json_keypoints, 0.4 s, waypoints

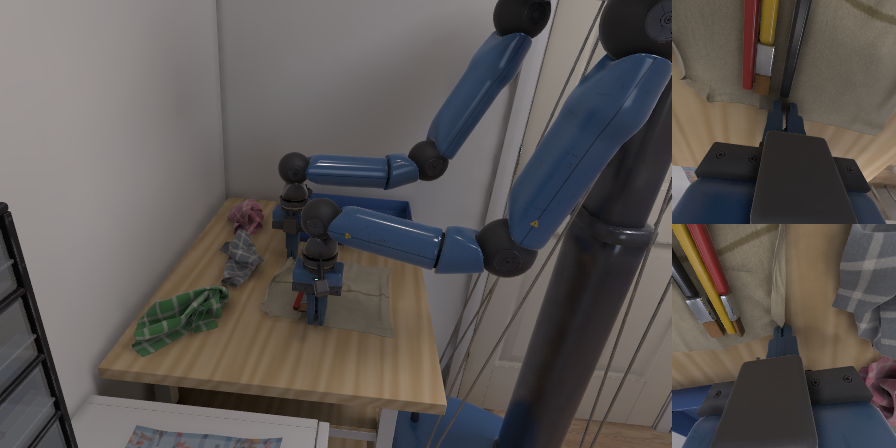R 550 -144 19, 0 0 -100, 99 -11 0, 1. L 480 101 13, -1 -1 -100, -99 11 0, 9. Base. Camera 480 828 583, -3 -90 -44, -100 0 6
{"right": {"points": [549.4, -143.9, 138.8, 538.9, -142.8, 18.8, 560.2, -145.3, 18.8]}, "left": {"points": [480.7, 101.7, 133.2, 465.5, 102.5, 13.3, 494.7, 99.3, 13.2]}, "base": [0.0, 0.0, 0.000]}

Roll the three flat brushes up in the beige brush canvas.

{"right": {"points": [550.2, -143.7, 138.4, 540.2, -142.8, 18.4, 560.1, -145.1, 18.4]}, "left": {"points": [480.2, 110.2, 130.9, 464.6, 111.1, 11.0, 494.1, 107.8, 10.8]}, "base": [-0.1, 0.0, 0.000]}
